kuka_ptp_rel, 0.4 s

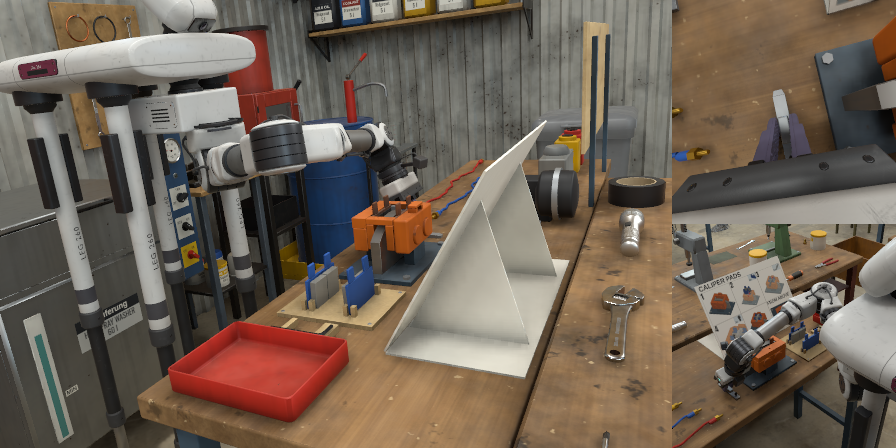R joints 37 102 -91 131 -107 84 97, 651 173 23, 42 -1 -91, -1 -100 0, 16. Torso joints 579. Base. Camera 1107 -962 400, -49 82 -28, 87 48 -11

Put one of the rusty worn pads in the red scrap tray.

PTP_REL {A1 1.18, A2 3.66, A3 8.00, A4 -1.41, A5 8.08, A6 2.86, A7 -3.09}
GRIP(84.7)
